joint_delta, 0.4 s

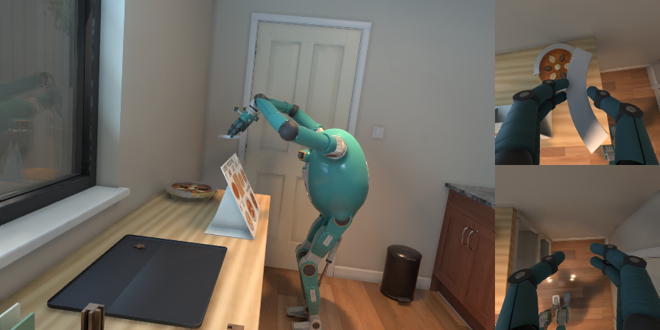R joints 127 74 -91 98 -88 75 -38, 576 -240 336, 55 -2 -84, 0 -100 2, 38, tips 0 -28 145, 12 27 147, -12 27 146. L joints 98 67 -48 98 -106 97 -51, 577 240 337, 56 5 -83, -15 -98 -15, 27, tips 0 23 145, 12 -21 146, -12 -23 146. Torso joints 468. Base. Camera 339 2093 496, 7 -98 -17, -99 -9 10

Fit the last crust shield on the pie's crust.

R500499500500500500500501t500500500i500500500m500500500 L488511495461480486499485t500494498i500503499m500507498 B500500500
